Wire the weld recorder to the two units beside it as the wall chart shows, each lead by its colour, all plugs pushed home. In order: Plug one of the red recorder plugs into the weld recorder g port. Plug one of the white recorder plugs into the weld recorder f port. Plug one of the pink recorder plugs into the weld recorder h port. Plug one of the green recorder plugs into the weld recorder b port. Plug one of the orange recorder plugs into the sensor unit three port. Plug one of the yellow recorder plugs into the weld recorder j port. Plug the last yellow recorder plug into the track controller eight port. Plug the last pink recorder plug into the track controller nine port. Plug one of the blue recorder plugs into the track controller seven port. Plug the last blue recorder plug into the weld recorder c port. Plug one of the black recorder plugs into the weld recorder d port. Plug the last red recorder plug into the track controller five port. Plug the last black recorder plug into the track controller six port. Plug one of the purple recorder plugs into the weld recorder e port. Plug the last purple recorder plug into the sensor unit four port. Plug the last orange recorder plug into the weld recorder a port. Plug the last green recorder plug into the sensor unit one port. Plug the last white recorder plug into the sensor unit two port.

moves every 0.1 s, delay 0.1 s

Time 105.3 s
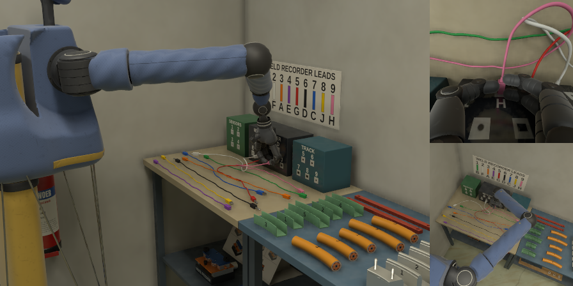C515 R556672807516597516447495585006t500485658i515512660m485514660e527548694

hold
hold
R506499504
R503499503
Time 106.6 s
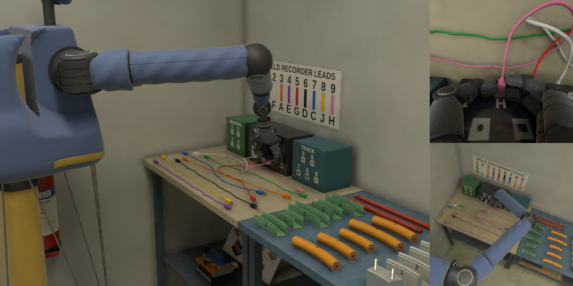C515 R556673807516597516447495584017t500479659i515519659m485518659e527548694

R490493496t500499500i500502501m500506502
R483488492
R476482488i500499500m500499500e500489487
R473478484500501500500
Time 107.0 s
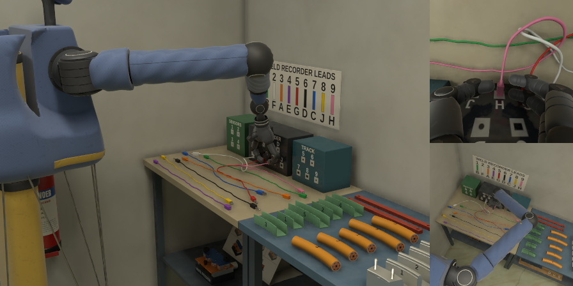C515 R552670805516597516447495585025t500476659i515523660m485525661e528547691

R477476476500504500500
R486477468499509501500
R500486462498517501500
R512495460498524501500e500500479
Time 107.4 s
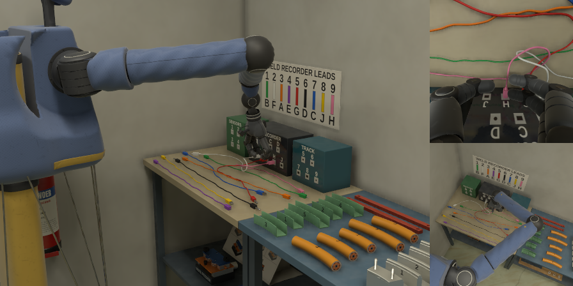C515 R544661794518597514454495589024t500476659i515522660m485523661e527541681

R520501457498527500500e500502480
R523502456498527500500e499502480
R524503455498527500500e499506481
R524501456498528500500e499506482
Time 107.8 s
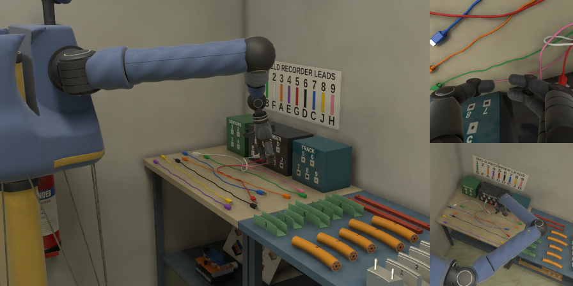C515 R553662776521598505491497600024t500476659i515522660m485523661e527541671

R524500455498528500500e498503482
R523502455498527501500
R525501455497527501500e498498487
R525501455497527501500e498490491
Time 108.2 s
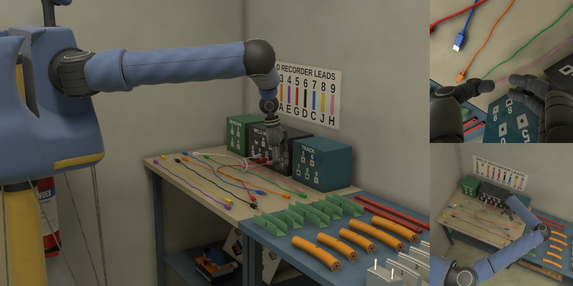C515 R564663756520598495531498595024t500476659i515522660m485523661e526542662

R524502457498527500500e498495490
R523504457498526500500e498504487
R521507461498522500500
R516512469499517501500
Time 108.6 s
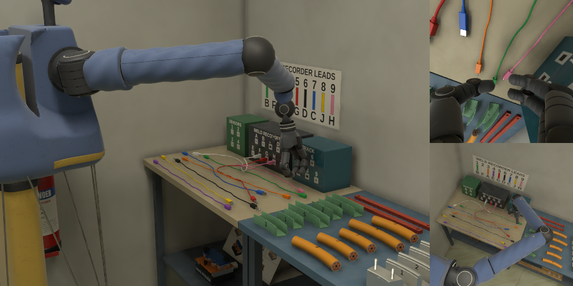C515 R574664738515598486564501577024t500476659i515522660m485523661e525540656

R510516479499509500500
R506516488499503499500
R501510495
R499502499
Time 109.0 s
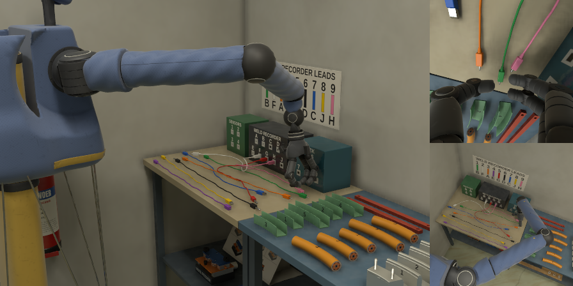C515 R579672730513598483573502569024t500476659i515522660m485523661e525544654

R498498500
hold
hold
hold
R504502494
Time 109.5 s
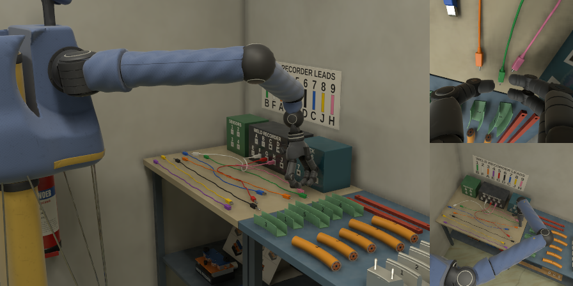C515 R579672729513598483572502569024t500476659i515522660m485523661e525545653

R508507488500501500500
R508512487
R505515491e501509502
R500514498500500500500e501506504
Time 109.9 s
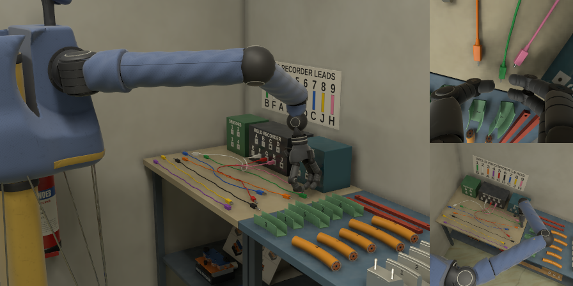C515 R582675726513598483573502568024t500476659i515522660m485523661e525547652

R496509504
R492504509
R491500511
R490500511
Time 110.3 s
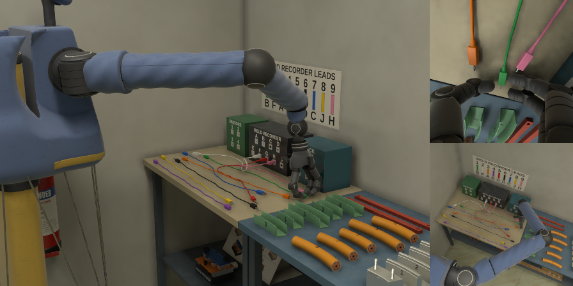C515 R581680726513598483573502568024t500476659i515522660m485523661e525549654

R491500510
R493499507
hold
hold
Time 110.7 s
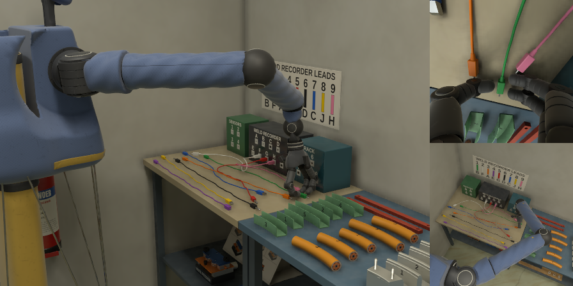C515 R578680730513598483573502568024t500476659i515522660m485523661e526549656

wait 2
R499500500
R499501500501499500500t500504500i500496500m500495500
Rt500505500i500495500m500494500
hold
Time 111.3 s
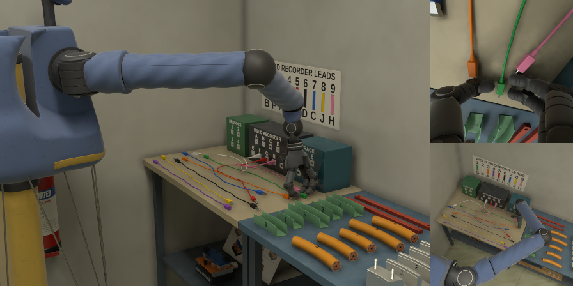C515 R578681730513598484573502569022t500477659i515521660m485522661e525549655

Rt500503500i500496501m500494500
R499499500t500503500i500496501m500494500
Rt500503500i500496501m500494500
Rt500499499i500495500m500499499
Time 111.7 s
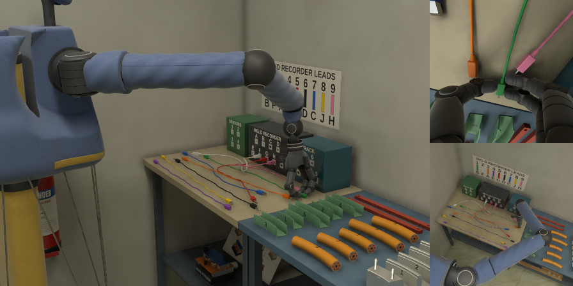C515 R578681730513598484573502569011t500482659i515516660m485515661e525550655

Rt500503498i500498499m500496498
Rt500510494i500493496m500491495
Rt500516491i500489494m500486493
Rt500517490i500487493m500485492
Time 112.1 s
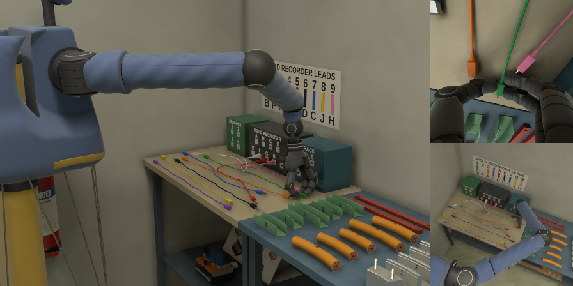C515 R578681730513598484573502569008t500483658i515513659m485513660e525550655

hold
Rt500517490
Rm500484492
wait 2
R498489500
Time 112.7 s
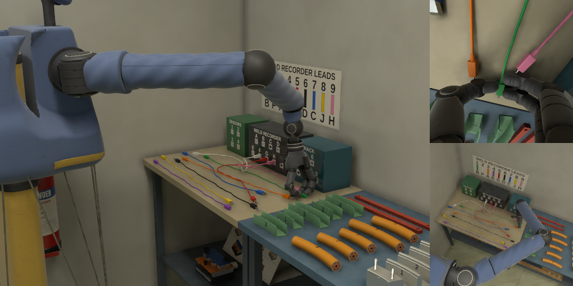C515 R578681730513598484573502569006t500484659i515511659m485513661e525550655

R497477501500499500500
R493463505500496500500e498482495
R487455510500491500500e498478497
R478450517500485499500e497476495
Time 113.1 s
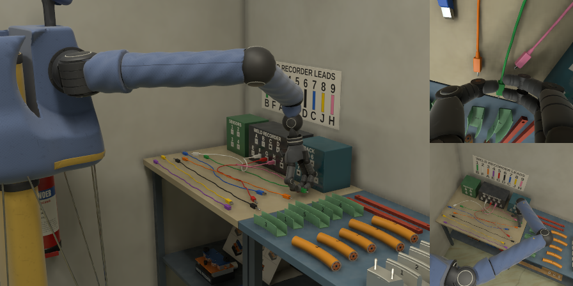C515 R577674731513598485571501571006t500484659i515511659m485513661e525545653

R470450523500480499500e496476494
R466453531500477500500e497476500
R466460538500477500500e499477511
R467471546501476500500e500472524
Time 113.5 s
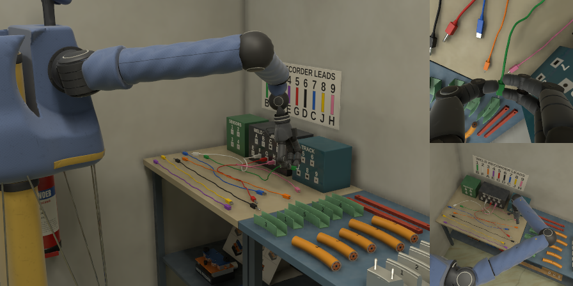C515 R566654740518598490550500587006t500484659i515511659m485513661e523534651

R467483551501474500500e501476531
R469492555501474500500e503487534
R470498558501475500500e504496536
R472502557502477501500e504502537
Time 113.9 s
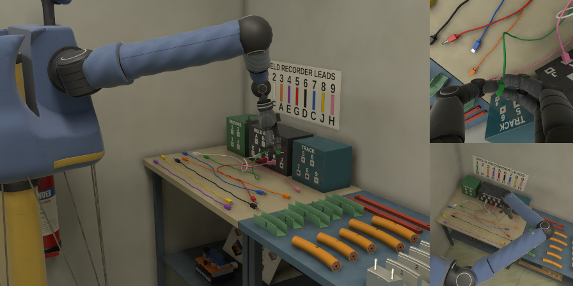C515 R554646761521598497516499599006t500484659i515511659m485513661e523524662

R472504558502477501500e504505539
R473504559502477500500e505514536
R473504559502477500500e504515537
R472505559502477500500e501510541
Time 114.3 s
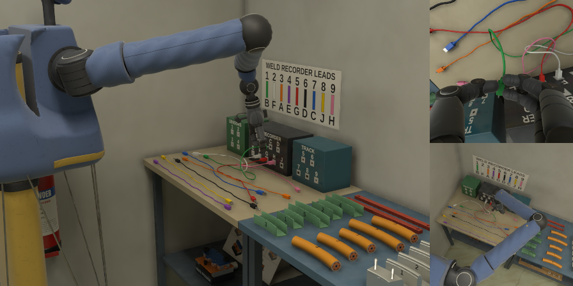C515 R543647785520598506483498598006t500484659i515511659m485513661e525525679

R475504557502478500500e499506540
R480506553502479500500e498507538
R489507546502482500500
R503509535502489500500
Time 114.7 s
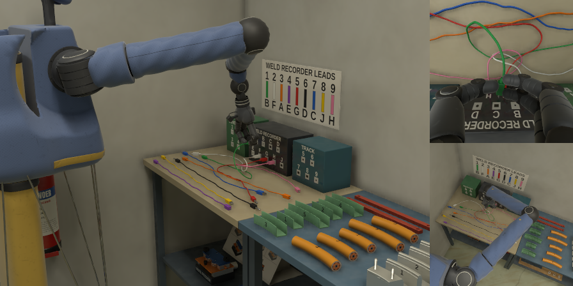C515 R533650809517598513452497588006t500484659i515511659m485513661e525528697

R515510525
R520510517
R517508511
R510504505
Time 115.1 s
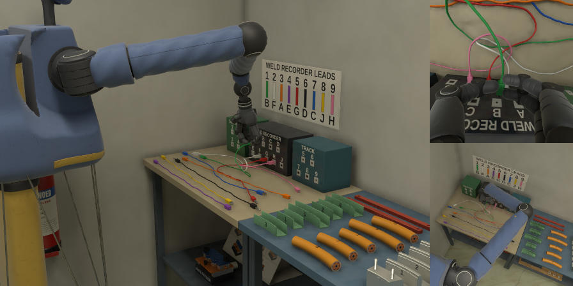C515 R537655821515598515444496583006t500484659i515511659m485513661e524532706

hold
hold
hold
hold
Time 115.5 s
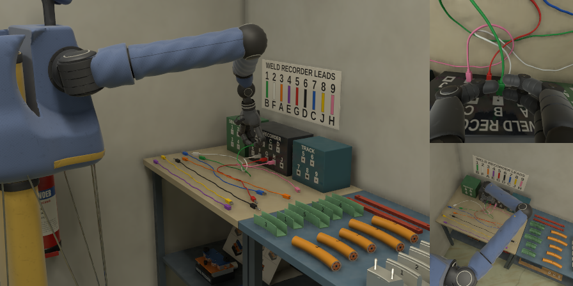C515 R540656822515598516444495583006t500484659i515511659m485513661e524533707

hold
R499499500
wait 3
R503499502500499500500
R507500505500498500500
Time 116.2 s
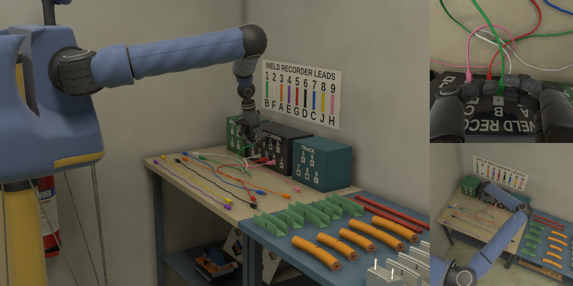C515 R540656822515598516444495583006t500484659i515511659m485513661e524533707

R508500506500498500500
R506499505
R503498503
Re499498503
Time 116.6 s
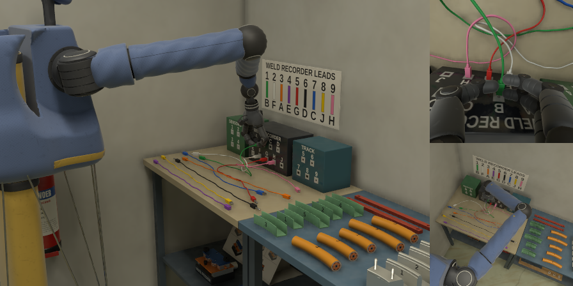C515 R543657824514598516442495581006t500484659i515511659m485513661e524534709

hold
hold
R503498502
R507498504
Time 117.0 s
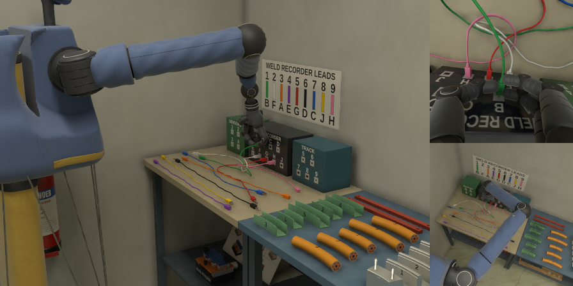C515 R544657824515598516442495581006t500484659i515511659m485513661e524533709

R509498506
R509498506
hold
hold
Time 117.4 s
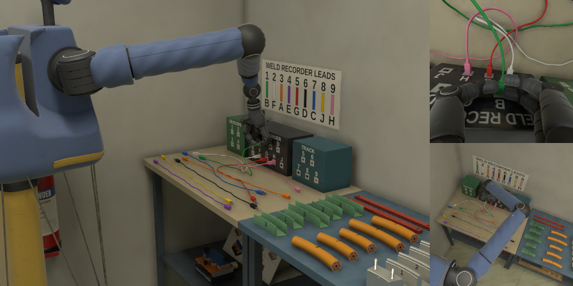C515 R546657826514598516442495581006t500484659i515511659m485513661e523533711

R503498502
R502498501
hold
hold
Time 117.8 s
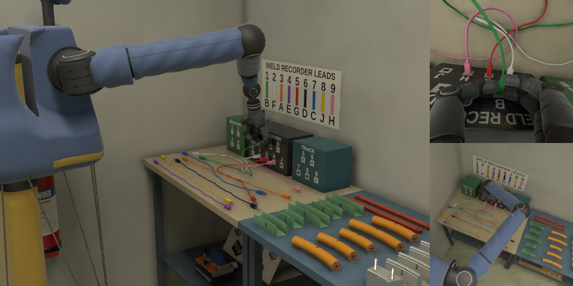C515 R546657826515598516442495581006t500484659i515511659m485513661e524534710

R500498501t500515490i500490495m500486492
R499498500t500507495i500498498m500495496
R498498500t500496499i500507501m500505499
Rt500493500i500511501m500509499
R498498499t500492501i500511502m500509500
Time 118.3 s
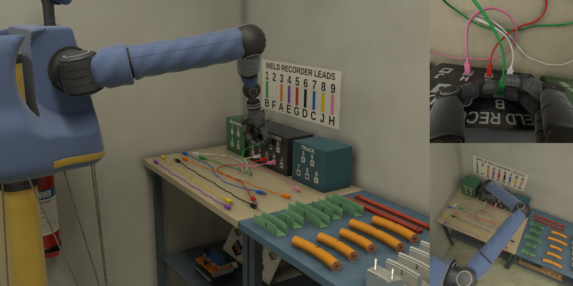C515 R546657826515598516442495581008t500483658i515513659m485514660e524533710

R496497498i500506501
R490493495t500498500m500502500
R483489491
R475485487
